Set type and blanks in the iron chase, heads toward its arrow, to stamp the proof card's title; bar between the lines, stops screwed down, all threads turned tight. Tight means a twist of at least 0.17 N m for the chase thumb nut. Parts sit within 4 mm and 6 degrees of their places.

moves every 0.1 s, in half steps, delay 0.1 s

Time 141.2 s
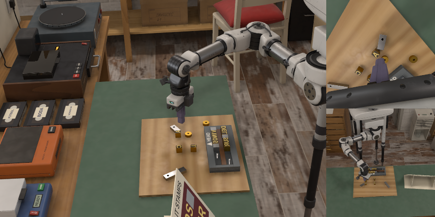C533 R506768639499600500549500587000e580709690

hold
R492506510500516500532
R484514520500534500500
R474524536500556498500
R466530544500568498500
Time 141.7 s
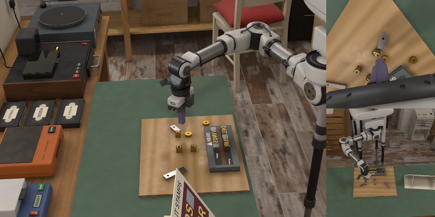C533 R504769641499600500560500580012e579710690

R472524538500558500500
R482514524500538500500
R492508512500518500500
R498508502
R500506500
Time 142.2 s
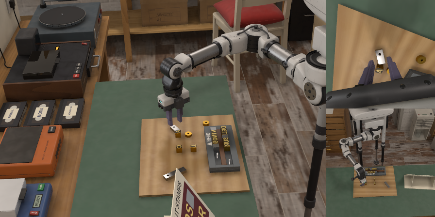C533 R499774648500600500585500553032e578711689

hold
R500502500
hold
hold
hold
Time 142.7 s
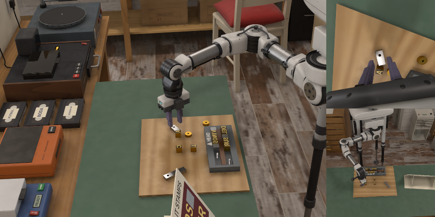C533 R499775648500600500585500553032e578712689

R500510500
R502520500500500502500
R502526500
R500524500
R500518500
